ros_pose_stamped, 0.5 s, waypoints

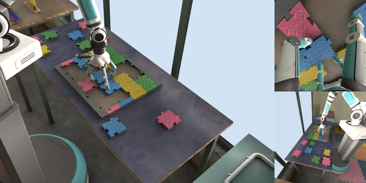R 405 -241 33, 1 1 -100, 94 -34 0, 84, tips 0 -49 147, 105 -34 136, 29 41 146, -29 40 146, -109 -35 133. Base. Camera -422 -890 938, 63 33 -70, 49 -87 3
pose: {position: {x: 0.4054, y: -0.2409, z: 0.0330}, orientation: {x: -0.819, y: -0.574, z: -0.007, w: 0.004}}
gripper: {position: 0.0836}
thumb: {thumb_x: 0.0000, thumb_y: -0.0492, thumb_z: 0.1468}
index: {index_x: 0.1053, index_y: -0.0339, index_z: 0.1359}
middle: {middle_x: 0.0290, middle_y: 0.0413, middle_z: 0.1463}
ring: {ring_x: -0.0292, ring_y: 0.0403, ring_z: 0.1464}
little: {little_x: -0.1093, little_y: -0.0355, little_z: 0.1326}
base: {forward: 0.0000, left: 0.0000, turn_left: 0.000}

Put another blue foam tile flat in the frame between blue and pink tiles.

pose: {position: {x: 0.4053, y: -0.2353, z: 0.0505}, orientation: {x: -0.819, y: -0.573, z: -0.008, w: 0.004}}
gripper: {position: 0.0955}
thumb: {thumb_x: 0.0000, thumb_y: -0.0566, thumb_z: 0.1468}
index: {index_x: 0.1083, index_y: -0.0352, index_z: 0.1332}
middle: {middle_x: 0.0330, middle_y: 0.0461, middle_z: 0.1463}
ring: {ring_x: -0.0332, ring_y: 0.0454, ring_z: 0.1464}
little: {little_x: -0.1108, little_y: -0.0360, little_z: 0.1311}
